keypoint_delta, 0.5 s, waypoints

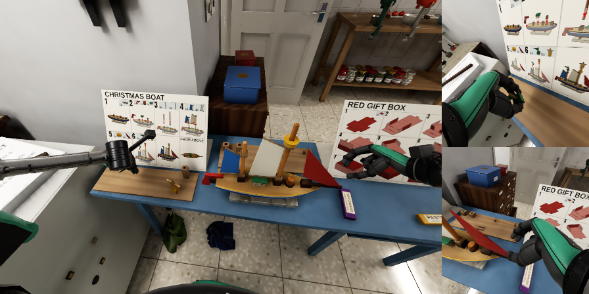R 372 442 325, -50 86 13, 17 -5 98, 30, tips 15 24 124, 24 69 125, 7 69 125, -10 41 66, -22 40 59. L -320 534 400, 3 99 12, 77 5 -64, 17, tips 15 -28 124, 24 -60 126, 6 -60 126, -10 -41 58, -21 -40 53. Base. Head 12 45. Camera 633, 0 73 68, 100 1 0

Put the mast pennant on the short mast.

R574497491521511491517509501t500499500i500500500m500500500r500500500l500500499 L600430492491500501523501491t502484496i499508498m500508497r499497498l500498498 B500500500
